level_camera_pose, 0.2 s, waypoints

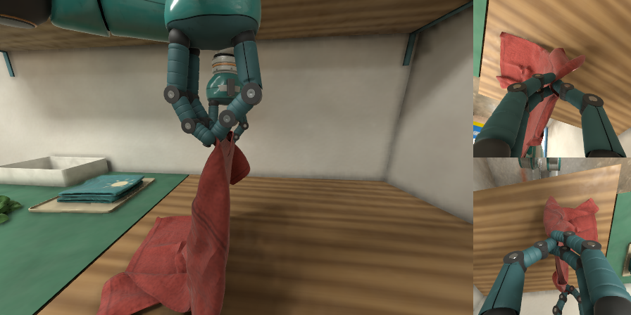R -23 15 179, 0 100 0, -98 0 19, 0, tips 0 -2 141, 12 6 145, -12 -1 142. L -23 57 379, 0 100 -1, 95 0 31, 0, tips 0 9 144, 12 -3 146, -12 -3 146. Base. Head 18 14. Camera 289, 0 24 97, 100 0 0
R494504295500600500402500519000t500500500i500500500m500500500 L494514345500600499595500531000t500500500i500500500m500500500 B500500500 E500500

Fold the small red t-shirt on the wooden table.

R498508294500600500402500520000t500516490i500483492m500490495 L498518344500600499594500534000t500475485i500520489m500521489
